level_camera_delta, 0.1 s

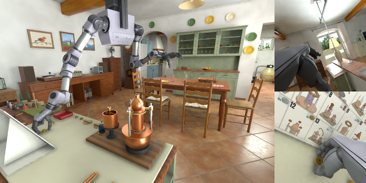R -604 440 768, -1 100 0, -73 -1 -68, 36, tips 15 21 124, 23 72 125, 5 72 126, -11 40 66, -27 38 59. L 316 41 1149, 27 71 -65, -62 65 44, 96, tips 15 12 123, 26 -105 124, 5 -106 125, -16 -106 122, -40 -102 103. Base. Camera 467, 0 25 97, 100 1 0

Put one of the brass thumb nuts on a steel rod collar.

R499499500500500500498t500502500i500499500m500498500r500500501l500499500 L500500500 B500500500
